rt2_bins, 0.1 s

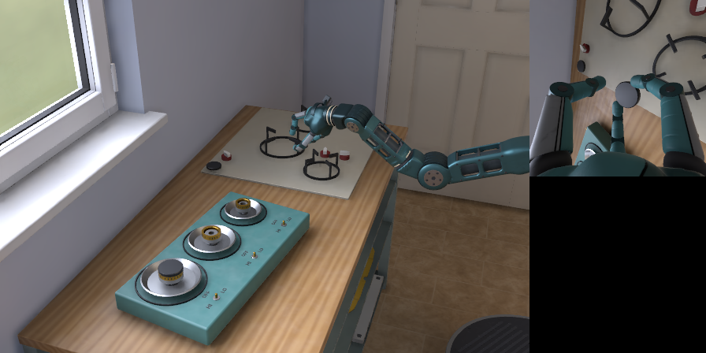R 703 390 144, 64 16 -75, -73 -18 -66, 44, tips 0 -29 152, 27 15 153, -26 15 153. Base. Camera -647 1506 1004, 70 -51 -49, -59 -81 -1

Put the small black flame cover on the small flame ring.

0 128 128 128 128 128 128 206 128 128 128 128 128 128 128 128 128 129 128 130
